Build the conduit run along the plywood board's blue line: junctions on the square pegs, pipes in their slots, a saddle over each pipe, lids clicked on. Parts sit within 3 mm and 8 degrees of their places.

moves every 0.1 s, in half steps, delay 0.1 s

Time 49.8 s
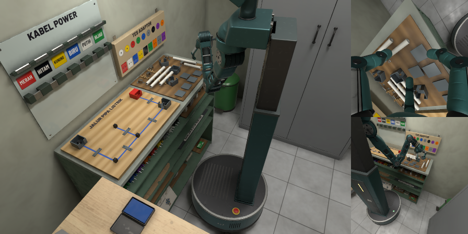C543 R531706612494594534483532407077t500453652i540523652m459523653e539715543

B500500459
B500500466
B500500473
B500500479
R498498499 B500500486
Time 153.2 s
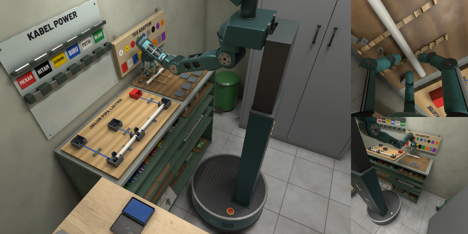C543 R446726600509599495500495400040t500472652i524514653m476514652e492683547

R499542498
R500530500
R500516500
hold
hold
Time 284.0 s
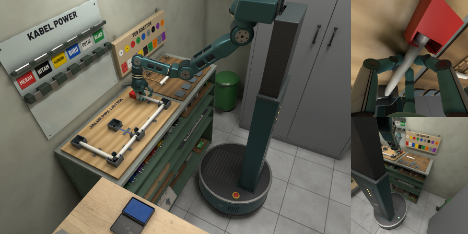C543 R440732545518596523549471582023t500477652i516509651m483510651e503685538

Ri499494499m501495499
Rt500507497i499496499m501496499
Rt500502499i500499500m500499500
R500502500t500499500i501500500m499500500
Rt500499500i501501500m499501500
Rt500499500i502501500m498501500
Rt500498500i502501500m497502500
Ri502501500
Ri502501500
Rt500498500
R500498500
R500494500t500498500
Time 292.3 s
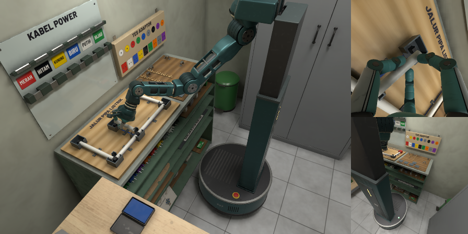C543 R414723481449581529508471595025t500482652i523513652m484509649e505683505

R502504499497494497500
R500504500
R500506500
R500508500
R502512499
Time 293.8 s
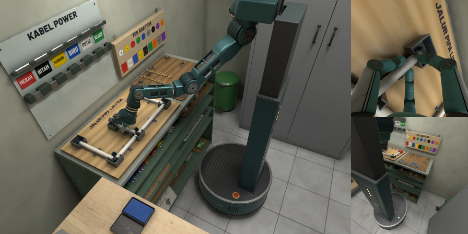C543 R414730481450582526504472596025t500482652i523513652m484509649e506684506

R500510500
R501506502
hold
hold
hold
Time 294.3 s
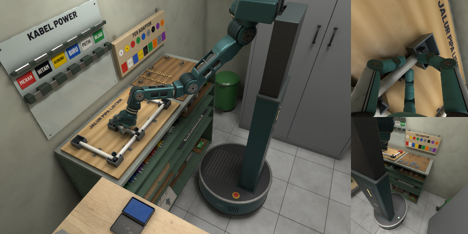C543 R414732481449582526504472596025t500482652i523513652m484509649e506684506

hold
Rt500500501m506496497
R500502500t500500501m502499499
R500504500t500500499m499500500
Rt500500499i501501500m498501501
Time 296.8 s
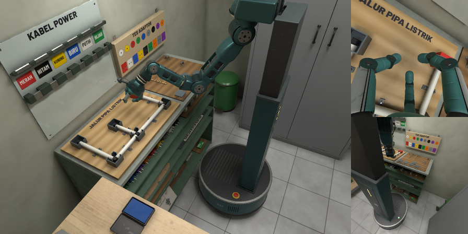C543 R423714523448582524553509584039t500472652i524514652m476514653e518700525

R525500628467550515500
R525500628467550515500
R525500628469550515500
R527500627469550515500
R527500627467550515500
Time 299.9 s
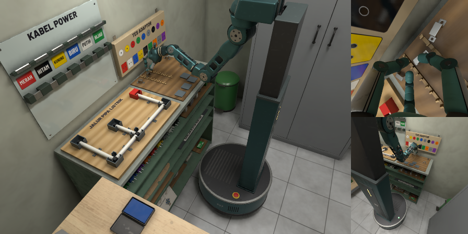C543 R438723612445581520576559473027t500490652i524514652m476514653e534704557

R495542504
R498530501
R502516499
R500506500
hold
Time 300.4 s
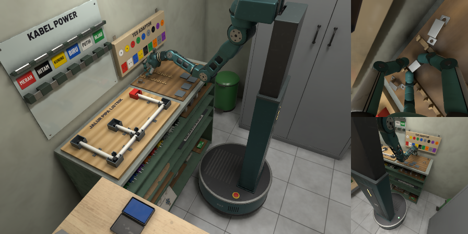C543 R437732613445581520576559473027t500490652i524514652m476514653e534704557

R500500500
Ri496498501m504498501
Ri493496498m508495498
Ri492495497m509495497
Ri491495496m509495496
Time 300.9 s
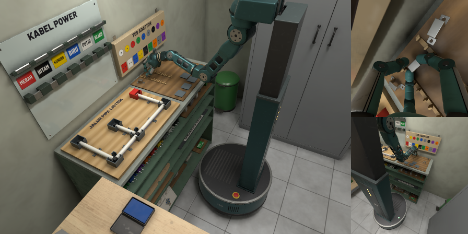C543 R437732613445581520576559473022t500490652i521512652m479512653e534704557

Ri491495496m509495496
Ri491495496m509495496
hold
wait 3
R500480500
R501458496
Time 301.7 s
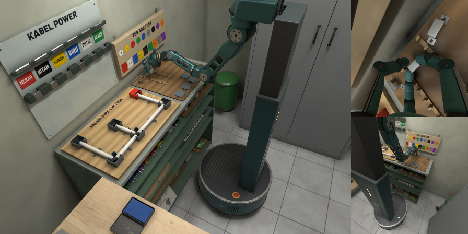C543 R437732613445581520576559473021t500490652i520511652m480512652e534704557

R513440473501496498500
R528436442501488496500
R527444411501474489500
R518458387501460483500
R511474376501448481500
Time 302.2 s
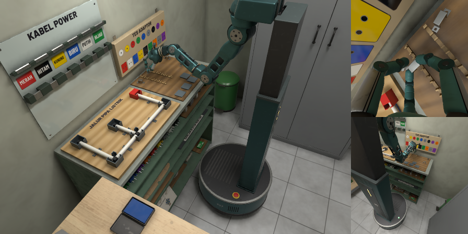C543 R441718602446583516580556481021t500490652i520511652m480512652e536706554

R510486373501442481500
R510492373500440484500
R512496370496440487500
R512498370495440491500
R510500371494438493500
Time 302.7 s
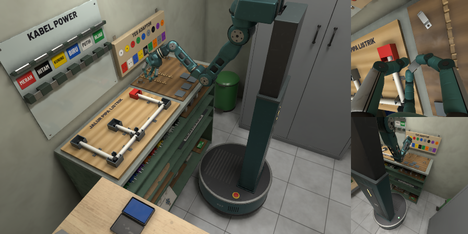C543 R445714569457590492587543524021t500490652i520511652m480512652e533706550

R510500371491438496500
R510500371490440501500
R510500371489442505500
R512502370487442506500
R512504370486444508500
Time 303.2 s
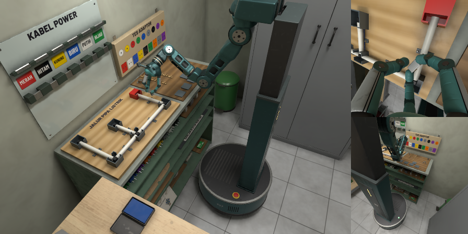C543 R448714534470589467564545563021t500490652i520511652m480512652e530706544

R512506372486450508500
R513514382488460508500
R512524401490472507500
R508532433493484506500
R505534465
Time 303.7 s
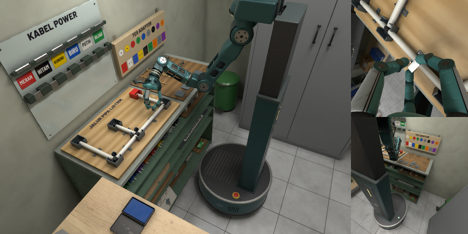C543 R452717502481583448531555577021t500490652i520511652m480511652e528706536

R503522487
R501508498500500500500
hold
R500500500
R498500501
R498504501502498499500
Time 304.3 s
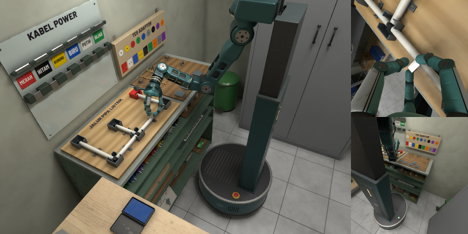C543 R453722497482583447528556578021t500490652i520511652m480512652e530707534

R499506502
R499510502502500499500
R499512502
R500512500
R500510500
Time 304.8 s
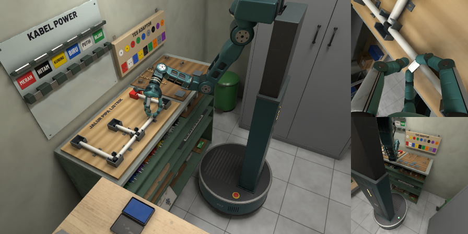C543 R452724497482583448528555578021t500490652i520511652m480512652e530707534

R500512500
R500512500
R500512500
R500510500
R501514502
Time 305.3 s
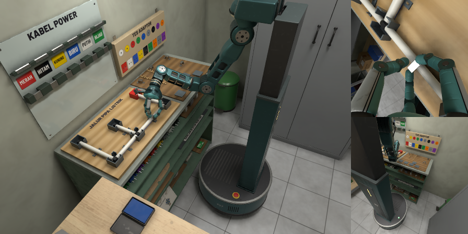C543 R452727497482583447528556578020t500490652i520511651m480511652e531707534

R500514500
R498494499i493496497
hold
hold
hold
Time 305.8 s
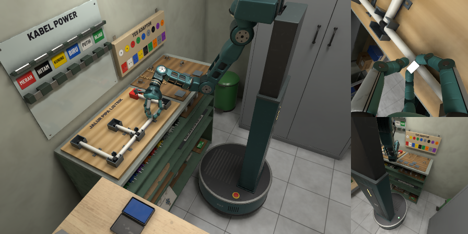C543 R452727497482583448528555578021t500490652i520512651m480511652e531707534

hold
hold
R501496502
R502490501
R502482499
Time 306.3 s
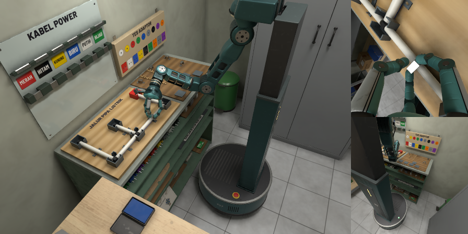C543 R452727497482583448528555578021t500490652i520512651m480511652e531707534

R500480500
R500482500
R500486500
R500492500
hold
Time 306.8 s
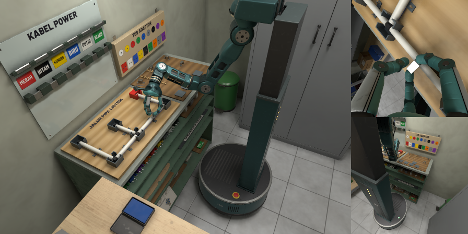C543 R453723497482583448528555578021t500490652i520512651m480511652e530707534

R500500500
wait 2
R499502498504502499500
R499502498505502496500
R501504498
R502506499
R501508502
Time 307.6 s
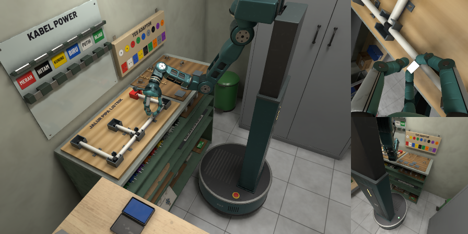C543 R452722497483585450529553579021t500490652i520512651m480511652e529707534

R501510502
R500512500
R500512500
R500510500
R500512500
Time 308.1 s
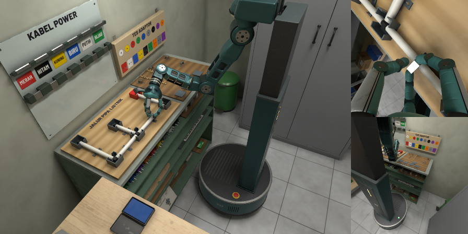C543 R453726497483585450529553579021t500490652i520512651m480511652e530707534

R500512500
R500512500
R500510500
R500506500
hold
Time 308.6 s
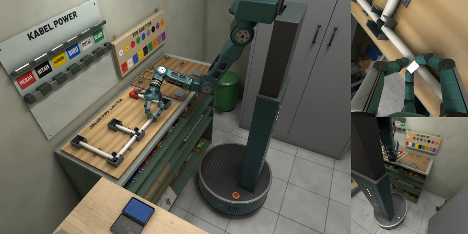C543 R453729497483585450530553579021t500490652i520512651m480511652e531707534

hold
R500502500i496498498m505497498
Ri499500500m501500500
Rt500499500i501500500m499500500
R500498500t500498500i501501500m498501500
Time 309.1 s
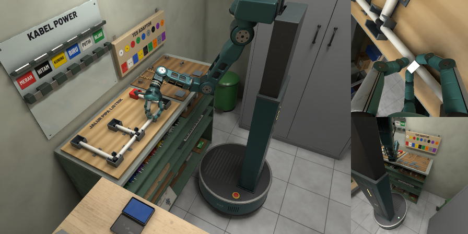C543 R453729497483585450530553579022t500490652i521512652m480512652e531708533

Rt500497500i501501500m498501500
R500494500t500497500i502501500m498501500
R500478500t500488500i507504500m493504500
R502460506500502500500t500483500i509505500m491505500
R510446535501508498500t500486500i506504500m494503500
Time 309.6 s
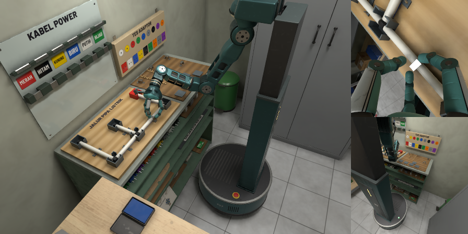C543 R453726497483585450530553579036t500481652i526515652m474515652e530707534

R521442567503514495500i502501500m498501500
R531454597506524490500i499499500m502499500
R537472616509532487500i497498500m503498500
R539486624510540485500i497498500
R537494627512546484500
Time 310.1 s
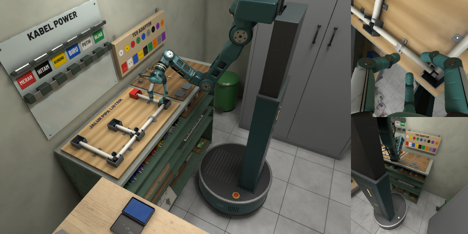C543 R459715520479588458549547574046t500470652i528516652m473516652e532708540

R539498626511550487500
R539500626511550489500
R539500626510550491500
R537500627510550491500
R537502627509552493500
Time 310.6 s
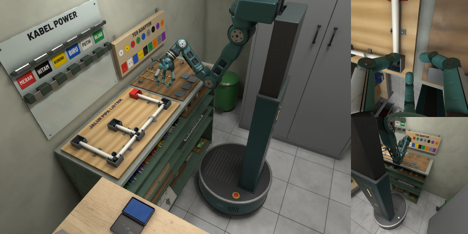C543 R469714554474594476581535547044t500470652i527515652m474515652e540709547

R538500629509552495500
R540500628508550500500
R537500627509550502500
R537502627507550502500
R538500629507550504500
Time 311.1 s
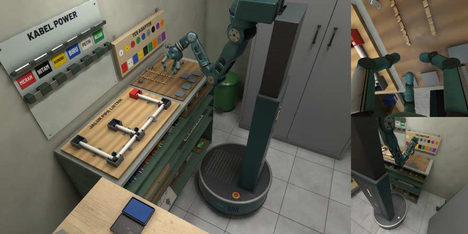C543 R479714588469595496595532507044t500470652i527515652m474515652e546709554

R538500629506550507500
R537502627507550509500
R537504627505546509500
R537506625505542509500
R535512619505532509500
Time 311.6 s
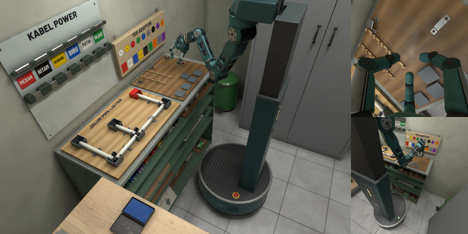C543 R489714623464592514586538467044t500470652i527515652m474515652e550708562

R529520604504522507500
R520530573503514503500
R512532542
R505522517
R499508504
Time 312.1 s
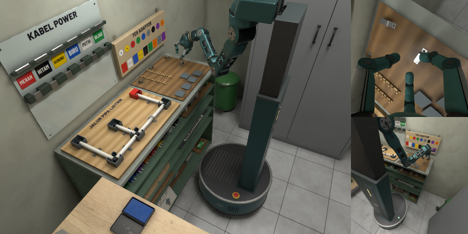C543 R496721643463591521579542455044t500470652i527515652m474515652e553705568

R498502499500502500500
hold
hold
R498514501
R496528501
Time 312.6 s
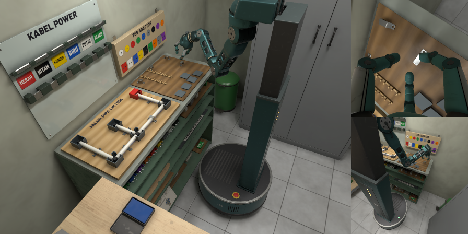C543 R495721643463591521578542455044t500470652i527515652m474515652e553705568

R496540499500502500500
R496544499
R498540501
R500528500
R502514499
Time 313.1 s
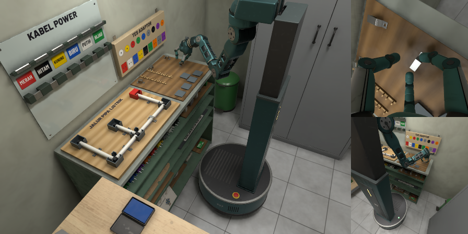C543 R494731644464591521578542454044t500470652i527515652m474515652e553707565

hold
R500500500
hold
Ri496498501m504498501
Ri495497500m506497500
Ri493496499m508496498
Ri492495498m508495497
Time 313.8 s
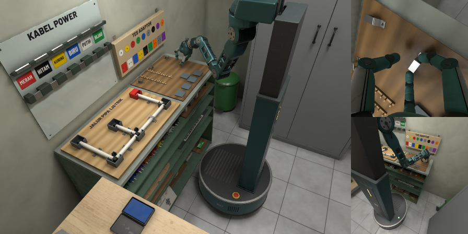C543 R495733644463591522578542454040t500470652i524514652m476514653e554707565

Ri492496498m508495497
Ri492495497m508495497
Ri491495496
hold
hold
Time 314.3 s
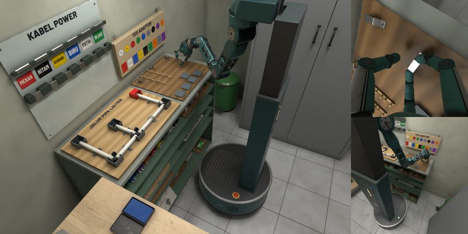C543 R495733644463591522578542454034t500470652i520512652m481511651e554707565

hold
R499480498
R498456494
R489436474502496499500
R479428448501490498500
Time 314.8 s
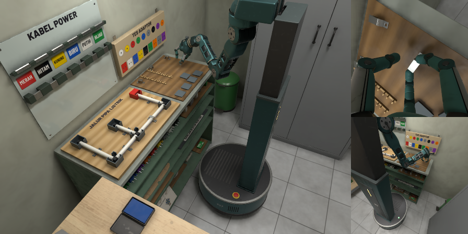C543 R494728643463591522578543454034t500470652i520512652m481511652e553707565

R470434415498484494500
R462446394498478492500
R457462381498474492500
R456474379498470492500
R455484377496466493500
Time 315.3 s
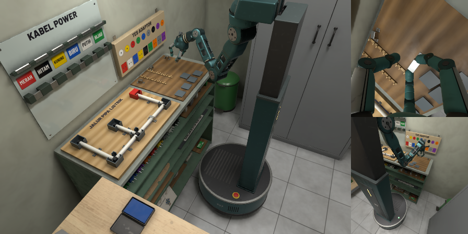C543 R486713620465592516586539467034t500470652i520512652m481511652e549708561

R454490378496466495500
R453494376496466495500
R452496374496466495500
R455498376497464497500
R455500377497464497500
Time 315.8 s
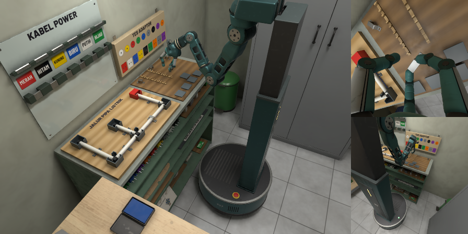C543 R474710587467594504594533494034t500470652i520512652m481511652e543709553

R455500377497466497500
R454498378496466499500
R454500378496466501500
R454500378496466501500
R455500376496468501500
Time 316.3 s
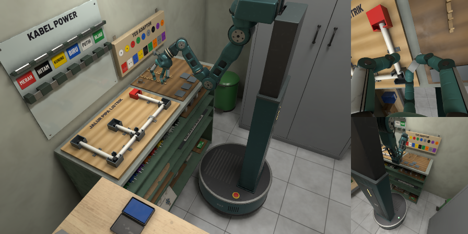C543 R462710554469595492592531523034t500470652i520512652m481511652e537709544

R455500377494468502500
R455500377495466504500
R454500378495466504500
R454500378495468505500
R454500378495468505500
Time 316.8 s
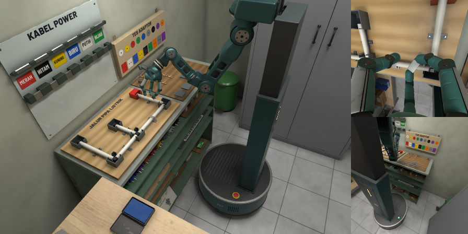C543 R451710520473594480580533549034t500470652i520512652m481511652e529706534

R455500377496468507500
R454498378494468508500
R454498380494470508500
R454500378493474506500
R454500378493476506500
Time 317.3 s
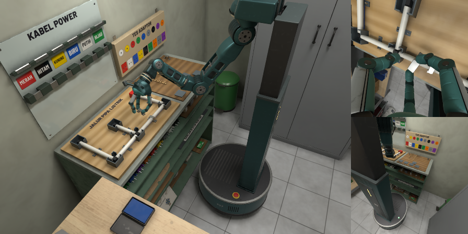C543 R439710487475592469561539569034t500470652i520512652m481511652e519700523

R454500380494480508500
R456498388496484507500
R461500399497488505500
R468498424499492504500
R477500448499496504500
